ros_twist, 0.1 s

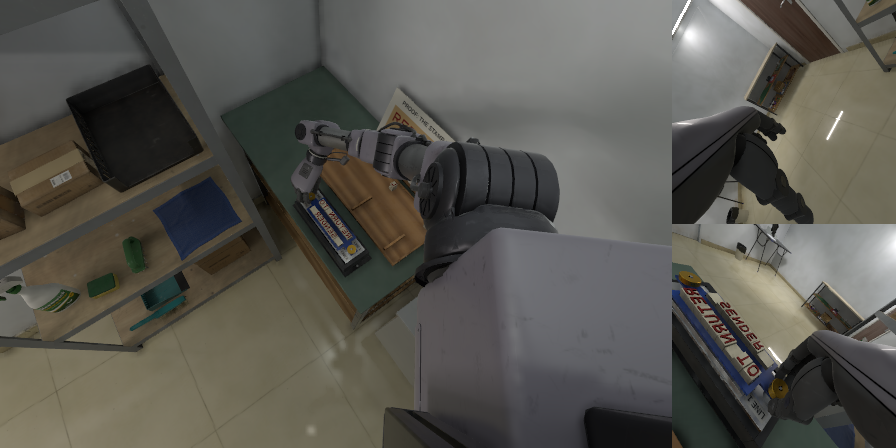R 313 -543 859, 3 3 -100, 48 88 4, 24, tips 15 22 125, 22 62 126, 5 60 126, -11 40 66, -27 37 59. L 276 281 933, -1 34 -94, -92 -37 -12, 96, tips 15 12 123, 26 -105 124, 5 -106 125, -16 -106 122, -40 -102 103. Base. Head -83 66. Camera 167 -59 1751, 5 -40 -91, -99 -12 0

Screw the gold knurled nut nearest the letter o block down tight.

right_twist: {linear: {x: 0.008, y: 0.004, z: -0.003}, angular: {x: 0.00, y: -0.03, z: -1.97}}
right_gripper: {position: 0.008}
right_thumb: {thumb_x: -0.004, thumb_y: 0.022, thumb_z: -0.008}
right_index: {index_x: -0.001, index_y: -0.022, index_z: -0.005}
right_middle: {middle_x: 0.000, middle_y: 0.038, middle_z: 0.001}
right_ring: {ring_x: 0.000, ring_y: 0.000, ring_z: 0.000}
right_little: {little_x: 0.000, little_y: 0.000, little_z: 0.000}
left_twist: {linear: {x: 0.000, y: 0.000, z: 0.000}, angular: {x: 0.00, y: 0.00, z: 0.00}}
left_gripper: {position: 0.096}
left_thumb: {thumb_x: 0.000, thumb_y: 0.000, thumb_z: 0.000}
left_index: {index_x: 0.000, index_y: 0.000, index_z: 0.000}
left_middle: {middle_x: 0.000, middle_y: 0.000, middle_z: 0.000}
left_ring: {ring_x: 0.000, ring_y: 0.000, ring_z: 0.000}
left_little: {little_x: 0.000, little_y: 0.000, little_z: 0.000}
cmd_vel: {linear: {x: 0.000, y: 0.000}, angular: {z: 0.00}}
head: {pan: 0.00, tilt: 0.00}
